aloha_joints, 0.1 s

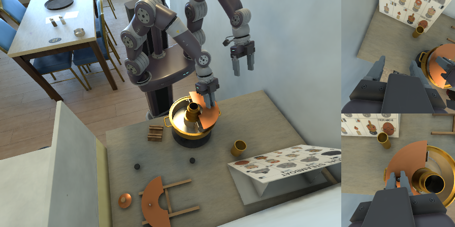R joints -34 9 19 104 -35 30 65, 461 -1 224, 47 -3 -88, -7 -100 0, 15. L joints 5 -2 -5 126 10 31 -17, 437 202 315, 50 -4 -87, -9 -100 0, 70. Torso joints 649. Base. Camera 795 -389 877, -50 26 -83, 52 85 -5
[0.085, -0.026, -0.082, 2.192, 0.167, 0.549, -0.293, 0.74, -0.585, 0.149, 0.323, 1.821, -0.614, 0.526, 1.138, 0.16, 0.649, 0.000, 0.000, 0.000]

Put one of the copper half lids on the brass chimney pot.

[0.085, -0.027, -0.082, 2.193, 0.167, 0.548, -0.293, 0.74, -0.582, 0.156, 0.375, 1.832, -0.689, 0.469, 1.221, 0.00, 0.649, 0.000, 0.000, 0.000]
